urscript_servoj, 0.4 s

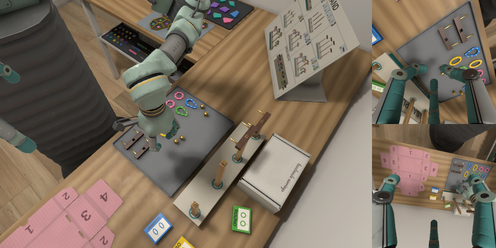R joints 106 10 -84 92 -116 122 132, 452 22 436, 0 0 -100, 0 100 0, 142, tips 0 -82 147, 71 41 147, -71 41 147. L joints 48 47 -59 109 103 -117 111, 441 256 127, -1 -2 -100, -95 -33 2, 31, tips 0 24 146, 20 -12 146, -20 -12 147. Torso joints 495. Base. Camera 742 191 690, -46 23 -86, 50 87 -3
servoj([1.8544, 0.1683, -1.4594, 1.5997, -2.0188, 2.1270, 2.3058]) # right
rq_move(0) # right
set_thumb([0.000, -0.082, 0.147]) # right
set_index([0.071, 0.041, 0.147]) # right
set_middle([-0.071, 0.041, 0.147]) # right
servoj([0.8310, 0.8159, -1.0356, 1.8983, 1.8037, -2.0469, 1.9436]) # left
rq_move(200) # left
set_thumb([0.000, 0.024, 0.146]) # left
set_index([0.020, -0.012, 0.146]) # left
set_middle([-0.020, -0.012, 0.147]) # left
set_torso([0.495])
set_base([0.000, 0.000, 0.0000])

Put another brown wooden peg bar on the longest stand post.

servoj([1.8545, 0.1672, -1.4599, 1.5981, -2.0190, 2.1268, 2.3052]) # right
servoj([0.7081, 0.7214, -1.1215, 1.9614, 1.5971, -1.9998, 2.0762]) # left
rq_move(199) # left
set_middle([-0.020, -0.012, 0.146]) # left
set_base([0.000, 0.000, -0.0001])
